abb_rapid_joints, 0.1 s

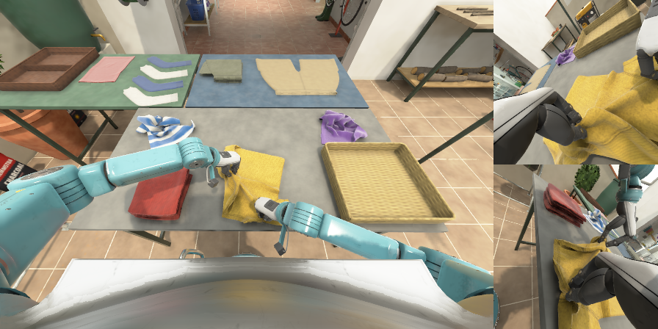R joints 15 36 -63 123 9 -61 29, 291 -60 837, 0 0 -100, 73 68 0, 0, tips 14 39 125, 22 50 125, 5 51 126. L joints 55 34 -80 101 43 -49 22, 445 58 883, 0 0 -100, -65 76 0, 1, tips 15 -35 125, 21 -51 126, 4 -50 127. Torso joints 389. Base. Head 0 56. Camera 114 0 1433, 56 0 -83, 0 -100 0
T_ROB_R: MoveAbsJ [15.3,35.7,-63.1,122.9,9.0,-61.4,28.6], vmax, fine, tool0;
T_ROB_R: g_MoveTo 0.0;
T_ROB_R: Set_thumb [14.0,39.1,125.5];
T_ROB_R: Set_index [21.6,49.5,125.4];
T_ROB_R: Set_middle [5.2,51.0,125.8];
T_ROB_L: MoveAbsJ [54.6,34.3,-79.7,101.1,43.0,-48.8,22.1], vmax, fine, tool0;
T_ROB_L: g_MoveTo 1.1;
T_ROB_L: Set_thumb [14.6,-34.6,125.0];
T_ROB_L: Set_index [20.9,-51.3,125.8];
T_ROB_L: Set_middle [4.3,-50.2,126.7];
Set_torso [388.7];
Set_base [0.0,0.0,0.0];
Set_head [0.1,56.1];

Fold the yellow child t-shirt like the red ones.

T_ROB_R: g_MoveTo 0.4;
T_ROB_R: Set_thumb [20.3,80.9,102.8];
T_ROB_R: Set_index [17.8,23.1,110.6];
T_ROB_R: Set_middle [4.9,37.3,118.0];
T_ROB_L: MoveAbsJ [54.5,34.0,-79.8,100.5,42.9,-48.5,22.0], vmax, fine, tool0;
T_ROB_L: g_MoveTo 0.0;
T_ROB_L: Set_thumb [20.5,-75.5,104.1];
T_ROB_L: Set_index [18.5,-24.8,111.6];
T_ROB_L: Set_middle [5.3,-33.2,116.7];
Set_head [0.2,56.0];
